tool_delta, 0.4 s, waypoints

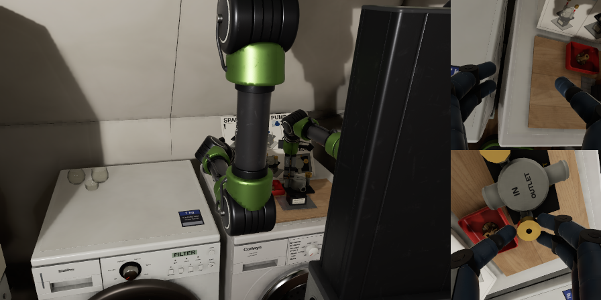R 260 637 1260, -1 100 -5, -7 -5 -100, 23, tips 0 -20 145, 12 21 147, -12 19 147. L 29 588 1156, -4 74 67, 94 -19 27, 67, tips 0 43 146, 12 -41 146, -12 -42 147. Base. Camera 772, 1 40 92, 100 -3 0

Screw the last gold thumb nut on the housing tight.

R500499500500500507481t500509497i500490497m500492497 L500500500500500500501i500499500m500499500 B500500500
